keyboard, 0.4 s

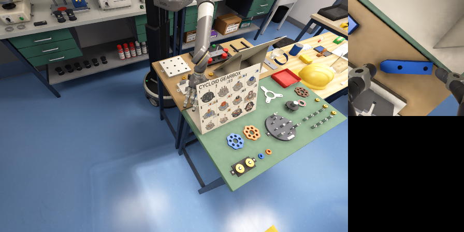R 176 728 625, 8 100 -5, -45 -1 -89, 100, tips 0 -63 176, 30 119 162, 0 61 178, -30 115 165. Base. Camera 1588, 3 84 54, 100 -4 0

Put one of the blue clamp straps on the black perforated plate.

> r13 index 0 3 -3 ring 0 3 -3
